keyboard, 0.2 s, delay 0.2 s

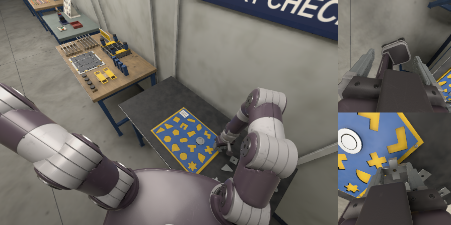R 319 807 328, 1 100 0, 99 -1 10, 55. L -426 679 211, 0 100 0, 65 0 76, 94. Base. Camera 874, 0 80 60, 100 0 0

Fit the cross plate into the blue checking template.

R> a10 f1 w3 q1 x9 L> a1
